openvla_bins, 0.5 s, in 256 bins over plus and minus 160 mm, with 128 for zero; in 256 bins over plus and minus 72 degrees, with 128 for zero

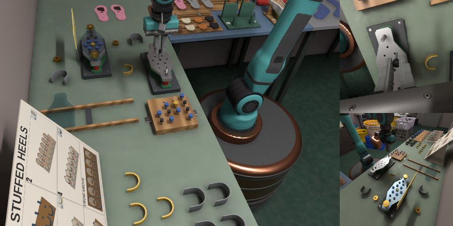R -37 -227 1025, -7 69 72, -96 14 -23, 11. Camera 1512, 7 -69 -72

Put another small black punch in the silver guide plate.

112 81 188 128 128 128 19
